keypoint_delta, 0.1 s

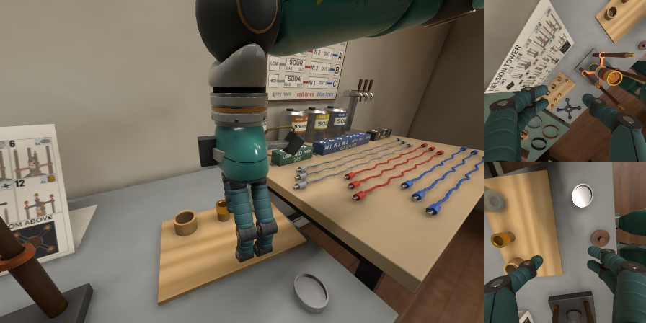R -4 176 183, 0 100 2, 33 2 -95, 68, tips 0 -43 146, 12 42 147, -12 42 147. L -473 -129 149, -1 100 -1, 91 1 -42, 51, tips 0 35 146, 12 -34 147, -12 -33 147. Base. Head -29 23. Camera 1072, 0 39 92, 100 0 0

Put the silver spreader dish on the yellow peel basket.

R548533498500501503503501495t500500500i500500500m500501500 L500500500504500498496500502t500500500i500501500m500500500 B500500500 E501500
